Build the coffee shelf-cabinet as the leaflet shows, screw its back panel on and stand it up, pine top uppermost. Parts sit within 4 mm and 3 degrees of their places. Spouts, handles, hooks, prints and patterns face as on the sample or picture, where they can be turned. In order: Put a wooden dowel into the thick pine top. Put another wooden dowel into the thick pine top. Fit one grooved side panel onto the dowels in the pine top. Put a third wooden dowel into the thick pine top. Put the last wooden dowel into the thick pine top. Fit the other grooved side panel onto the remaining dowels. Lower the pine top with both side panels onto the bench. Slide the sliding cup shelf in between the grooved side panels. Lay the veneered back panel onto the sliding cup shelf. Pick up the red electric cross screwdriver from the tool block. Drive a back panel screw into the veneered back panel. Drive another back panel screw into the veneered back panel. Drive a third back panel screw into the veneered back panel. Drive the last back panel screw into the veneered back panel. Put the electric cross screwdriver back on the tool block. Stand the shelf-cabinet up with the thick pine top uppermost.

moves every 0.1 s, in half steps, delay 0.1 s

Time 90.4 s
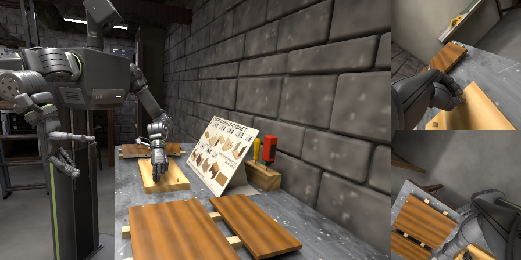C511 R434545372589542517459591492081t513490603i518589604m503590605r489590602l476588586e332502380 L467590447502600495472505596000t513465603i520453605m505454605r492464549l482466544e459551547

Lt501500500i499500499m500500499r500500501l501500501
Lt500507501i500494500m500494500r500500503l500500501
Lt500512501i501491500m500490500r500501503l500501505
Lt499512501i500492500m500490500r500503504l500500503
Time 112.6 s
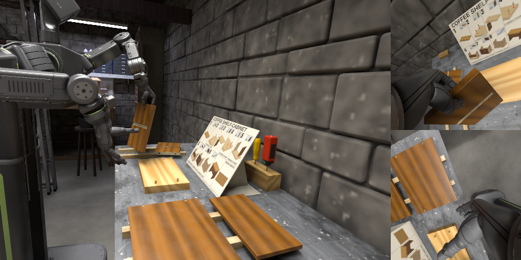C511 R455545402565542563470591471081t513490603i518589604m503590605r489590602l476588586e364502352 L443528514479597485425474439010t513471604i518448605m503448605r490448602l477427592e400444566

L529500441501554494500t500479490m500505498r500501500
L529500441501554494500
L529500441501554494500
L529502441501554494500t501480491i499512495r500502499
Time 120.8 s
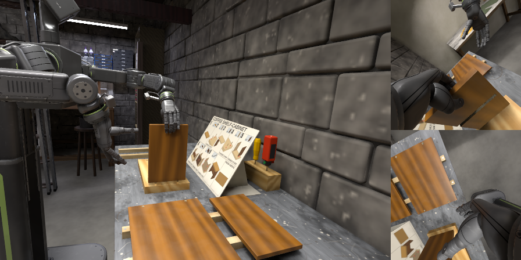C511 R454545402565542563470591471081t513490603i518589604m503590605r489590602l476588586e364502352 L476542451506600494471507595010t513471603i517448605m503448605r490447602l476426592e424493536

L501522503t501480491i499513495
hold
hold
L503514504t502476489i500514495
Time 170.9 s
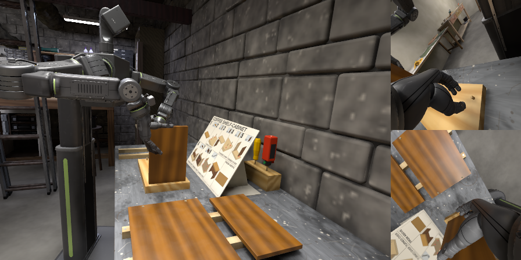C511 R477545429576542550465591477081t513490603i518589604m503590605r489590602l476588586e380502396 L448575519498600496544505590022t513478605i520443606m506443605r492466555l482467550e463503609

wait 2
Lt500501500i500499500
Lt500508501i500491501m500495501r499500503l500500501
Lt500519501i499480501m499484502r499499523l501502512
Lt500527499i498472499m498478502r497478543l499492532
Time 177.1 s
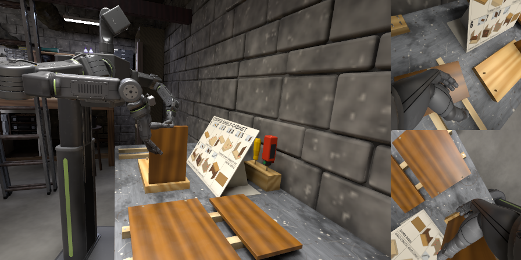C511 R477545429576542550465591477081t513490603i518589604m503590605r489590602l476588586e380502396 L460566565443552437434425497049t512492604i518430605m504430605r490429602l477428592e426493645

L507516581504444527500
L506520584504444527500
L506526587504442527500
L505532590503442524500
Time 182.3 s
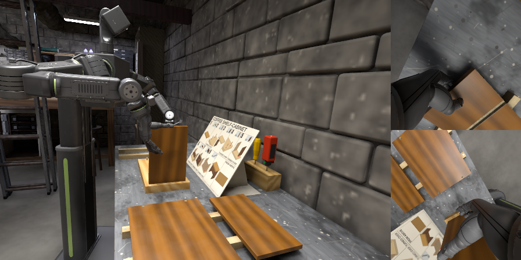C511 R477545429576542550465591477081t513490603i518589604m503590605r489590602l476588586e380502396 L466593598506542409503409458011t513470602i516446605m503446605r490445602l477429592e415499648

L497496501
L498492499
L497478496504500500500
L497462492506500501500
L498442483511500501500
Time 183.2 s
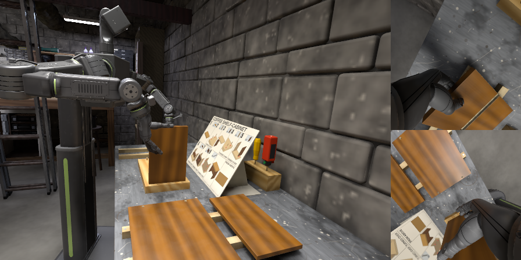C511 R477545429576542550465591477081t513490603i518589604m503590605r489590602l476588586e380502396 L466581594506549413503413451010t514471603i517448604m503448605r490448601l477430592e410495650

L503424447521500502500
L503430443529500501500t501472486i499513495m501507497r500499501l500501500
L502434440533500502500t501474488i499511496m501506498e561480487
L501440437538500502500t501476489r500501500e585476477
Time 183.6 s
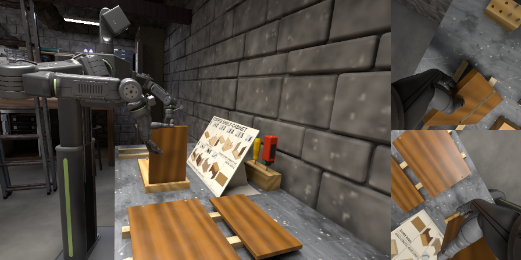C511 R477545429576542550465591477081t513490603i518589604m503590605r489590602l476588586e380502396 L466568585504561421504421439010t514472604i519449604m503450604r490448601l477431592e412492650

L500444439539500503500i499510497r500502499
L501444442539500503500t501476489
Re500500500 L502438449535500502500i499509497m500506498r500501500e602448447
L501426464530500502500t501477490e581428448
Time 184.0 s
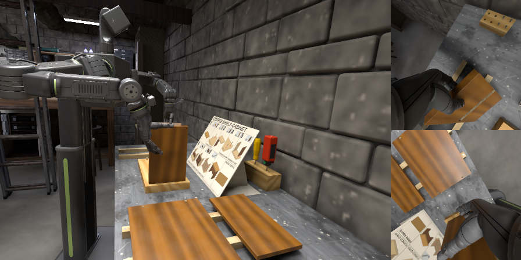C511 R478545429576542550465591477081t513490603i518589604m503590605r489590602l476588586e380502396 L467559575504578438505438422010t513472604i519449604m503449605r490449601l477432592e428488644

L499416481524500501500t501478490i499509497e551406454
L497418494520500501500m501506498e527410465
L496432500513500500500t501479491e511420470
L497456501508500502500e506446480
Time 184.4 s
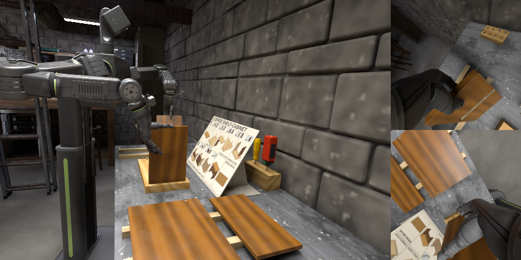C511 R478546429576542550465591477081t513490603i518589604m503590605r489590602l476588586e380502396 L467546571503588452505452412010t513472604i518449604m503449605r490448602l477432592e439474636

Le501472489
Li499508497m500505498
hold
hold
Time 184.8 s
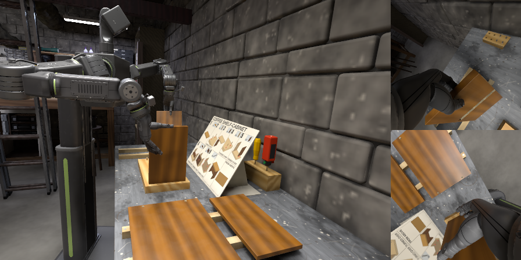C511 R477546429576542550465591477081t513490603i518589604m503590605r489590602l476588586e380502396 L467541571502590456506456410011t513472604i518449604m504449605r490448602l477432592e440467634

L497480501t501476489i500511497m500507498r500502499e493486501
L497460501t501475489i500512497m500508498e486468497
L497434501e476446494
L497418501t501476489i499511496e466432491
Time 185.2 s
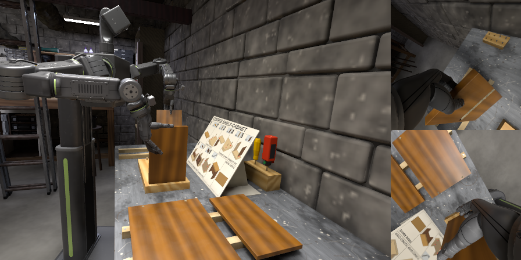C511 R477545429576542550465591477081t513490603i518589604m503590605r489590602l476588586e380502396 L467539571502590456506456411010t513472604i518448605m504448605r490448602l477432592e439465634

L497406501t500479491i499510497e459422488
L497406501t500481492i499509497m500506497r500501500e455422483
L497418501t500482493i499508498m500506498e459432483
L497438501t500483494i499507498m500505498e466450487
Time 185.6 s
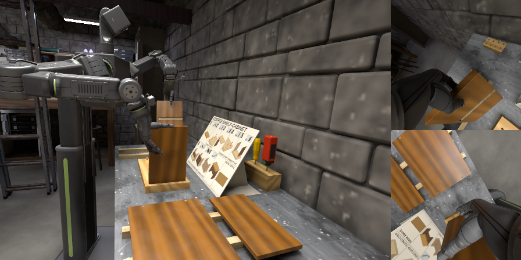C511 R477545429576542550465591477081t513490603i518589604m503590605r489590602l476588586e380502396 L467524571502590456506456411011t513472604i518449605m504449606r490448602l477432592e433452632

L499462502e480470492
Lt500484494e490488497
Lt500485494i500506498
Lt499486494
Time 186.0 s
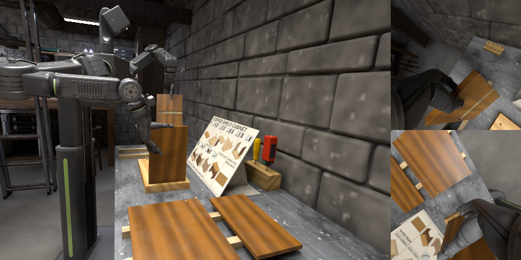C511 R477545429576542550465591477081t513490603i518589604m503590605r489590602l476588586e380502396 L467516571502590456506456411011t513472604i517448605m503448606r489448602l477432592e428446630

Lt500485494
Lt500483493
Lt501480492i500507498
L496498503i500508498m500506498
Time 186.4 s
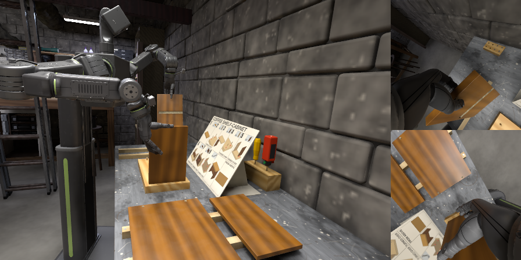C511 R477545429576542550465591477081t513490603i518589604m503590605r489590602l476588586e380502396 L467516571502590456506456411011t512473604i518448605m503448606r489448602l477432592e428446630

Lt501479491i500509497
L496500503
Lt501480492
hold
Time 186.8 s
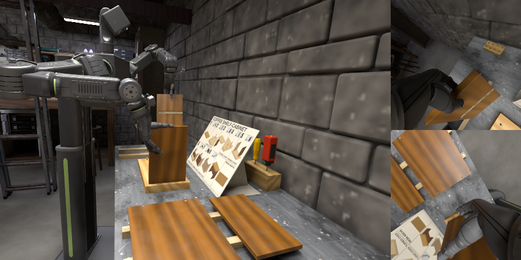C511 R477545429576542550465591477081t513490603i518589604m503590605r489590602l476588586e380502396 L467516571502590456506456411011t512472604i518448605m503448606r489448602l477432592e428446630

hold
R497498501 L496496503t501482493i499507498
R497492501e500492500 L496490503e497492501
R497480501e501480498 L497478501e497480501
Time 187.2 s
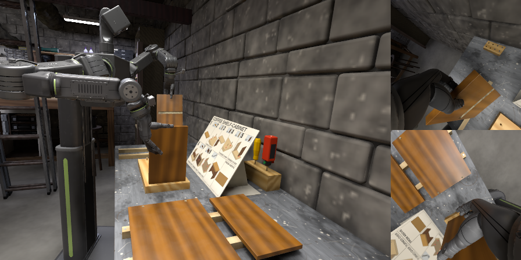C511 R477545429576542550465591477081t513490603i518589604m503590605r489590602l476588586e380502396 L467516571502590456506456411011t512472604i518448605m503448606r489448602l477432592e428446630

R497464501e501464498 L497462501e497466501
R497450501e501456498 L497448501e497456501
R497440501e500450500 L497438501e495450502
R497442501e502450501 L497440501498500499500e496450503
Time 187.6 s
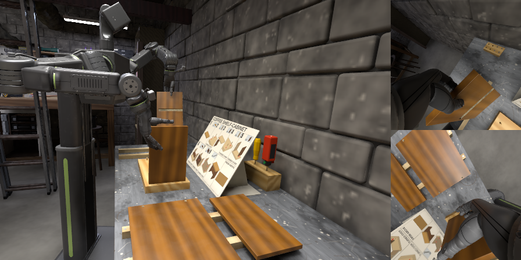C511 R477540429576542550465591477081t513490603i518589604m503590605r489590602l476588586e380497396 L467511571502590456506456411011t512472604i518448605m503448606r489448602l477432592e428441630

R497442501e503448499 L497442501t501483493e497448501
R497446501e503448499 L496446503e499450502
R497446501e503448499 L496446503r500501500e499448502
R497446501e502446501 L496446503e500448500
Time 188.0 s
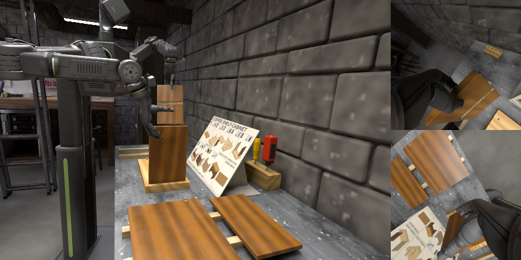C511 R477530429576542550465591477081t513490603i518589604m503590605r489590602l476588586e380488396 L467501571503589455506455411011t513472604i518448605m503448606r489448602l477432592e427432630

R497444501e501446498 L497442501e500446500
R497446501e503446499 L497444501e500448500
R497448501e503448499 L497446501e500450500
R497450501e503448499 L497448501e502450501
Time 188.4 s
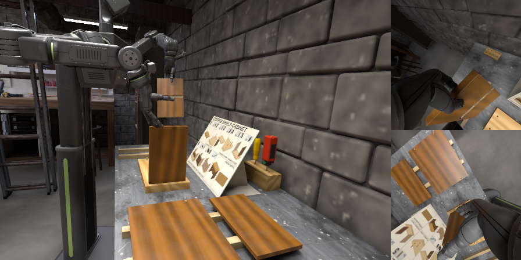C511 R477521429576542550465591477081t513490603i518589604m503590605r489590602l476588586e380479396 L467492571503589455506455411011t513472604i518448605m503448606r489448602l477432592e427423630

R497448501e503446499 L497446501e502448501
R497446501e503444499 L497446501e502446501
R497452501e503446499 L496452503e502448501
R496466503e503456499 L496464503e504458500
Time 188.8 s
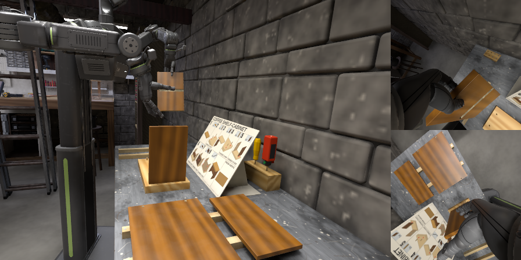C511 R477512429576542550465591477081t513490603i518589604m503590605r489590602l476588586e380470396 L467483571503589455506455411011t513472604i518448605m503448606r489448602l477432592e428414630

R496482503
hold
hold
hold
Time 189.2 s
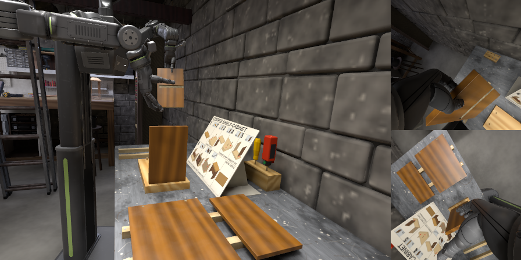C511 R477508429576542550465591477081t513490603i518589604m503590605r489590602l476588586e380464396 L467479571503589455506455411011t513472604i518448605m503448606r489448602l477432592e428408630

hold
hold
Lt500482493 B499497501
B498492502
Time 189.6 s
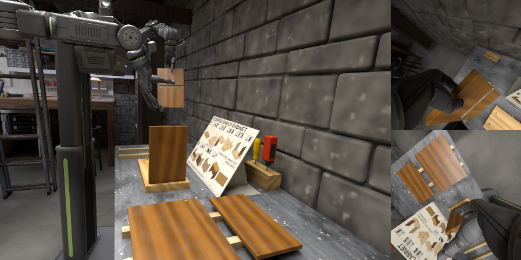C511 R477508429576542550465591477081t513490603i518589604m503590605r489590602l476588586e380465396 L467479571503589455506455411011t513472604i518448605m503448606r489448602l477432592e428408630

R498498499 B496485504
B494479505
B492473506
B490468508
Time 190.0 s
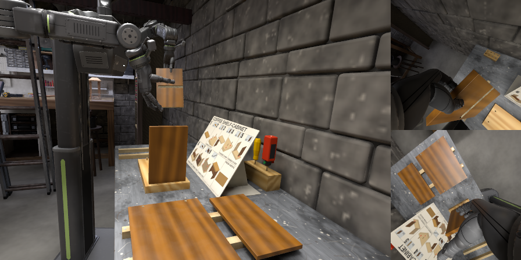C511 R477508426575542551465591476081t513490603i518589604m503590605r489590602l476588586e380465391 L465479568503589455507455411011t512472604i518448605m503448606r489448602l477432592e426408625

B489462510
B488457511
B487453511
B486449512
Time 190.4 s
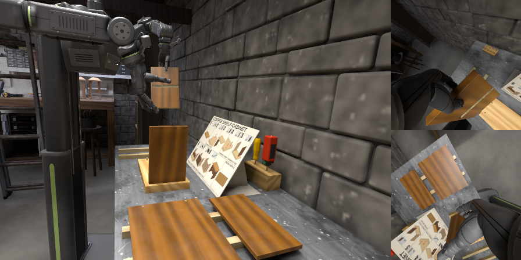C511 R476508414574542552466591476081t513490603i518589604m503590605r489590602l476588586e379465375 L461479556504589455508455411011t512472604i518448605m503448606r489448602l477432592e419408611

B484445514
B483441515
B483438515
B483436516
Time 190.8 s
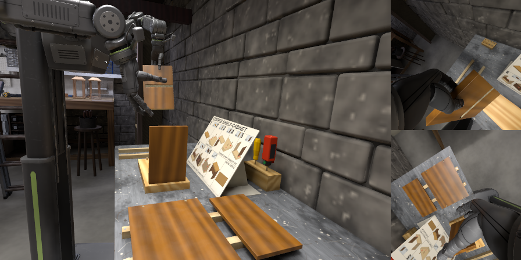C511 R474508393572542556467591474081t513490603i518589604m503590605r489590602l476588586e380464352 L453479534506589455512455412011t512472604i518448605m503448606r489448602l477432592e410408589

B482435516
B481433517
B481433517
B481433517
